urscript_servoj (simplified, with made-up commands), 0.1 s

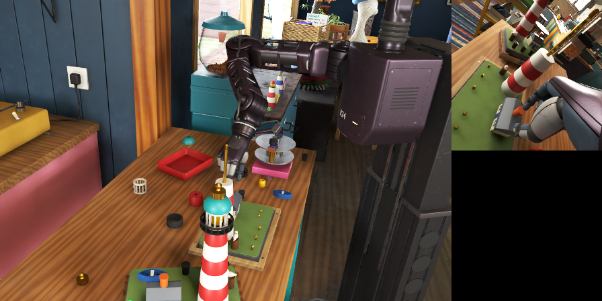R joints 90 43 -112 130 42 -49 61, 402 -28 118, -1 1 -100, 70 71 1, 14, tips 12 21 104, 13 58 105, 5 37 61, -8 34 55, -18 33 49. Torso joints 741. Base. Camera 668 855 652, -23 -87 -44, -97 23 5
servoj([1.5623, 0.7543, -1.9618, 2.2697, 0.7255, -0.8532, 1.0605])
rq_move(210)
set_thumb([0.012, 0.021, 0.104])
set_index([0.013, 0.058, 0.105])
set_middle([0.005, 0.037, 0.061])
set_ring([-0.008, 0.034, 0.055])
set_little([-0.018, 0.033, 0.049])
set_torso([0.741])
set_base([0.000, 0.000, 0.0000])

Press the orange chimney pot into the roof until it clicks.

servoj([1.5462, 0.7542, -1.9632, 2.2753, 0.6940, -0.8656, 1.0694])
set_middle([0.005, 0.038, 0.061])
set_ring([-0.008, 0.034, 0.054])
